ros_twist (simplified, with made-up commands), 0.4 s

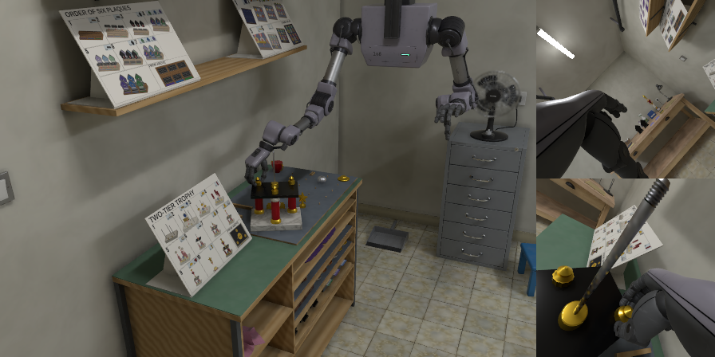R 597 -402 179, -1 0 -100, 88 -48 -1, 23, tips 15 28 124, 22 67 125, 5 66 125, -11 40 63, -27 38 58. L 420 285 427, 76 4 -65, -65 20 -73, 96, tips 15 12 123, 26 -105 124, 5 -106 125, -16 -106 122, -40 -102 103. Base. Camera 2245 536 975, -81 -44 -38, -46 89 -4

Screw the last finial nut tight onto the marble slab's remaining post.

right_twist: {linear: {x: -0.003, y: 0.000, z: -0.002}, angular: {x: 0.00, y: 0.01, z: 1.91}}
right_gripper: {position: 0.025}
right_thumb: {thumb_x: 0.000, thumb_y: -0.010, thumb_z: 0.003}
right_index: {index_x: 0.000, index_y: -0.004, index_z: 0.002}
right_middle: {middle_x: 0.000, middle_y: 0.000, middle_z: 0.000}
right_ring: {ring_x: 0.000, ring_y: 0.000, ring_z: 0.007}
right_little: {little_x: 0.000, little_y: -0.002, little_z: 0.005}
left_twist: {linear: {x: 0.000, y: 0.000, z: 0.000}, angular: {x: 0.00, y: 0.00, z: 0.00}}
left_gripper: {position: 0.096}
left_thumb: {thumb_x: 0.000, thumb_y: 0.000, thumb_z: 0.000}
left_index: {index_x: 0.000, index_y: 0.000, index_z: 0.000}
left_middle: {middle_x: 0.000, middle_y: 0.000, middle_z: 0.000}
left_ring: {ring_x: 0.000, ring_y: 0.000, ring_z: 0.000}
left_little: {little_x: 0.000, little_y: 0.000, little_z: 0.000}
cmd_vel: {linear: {x: 0.000, y: 0.000}, angular: {z: 0.000}}
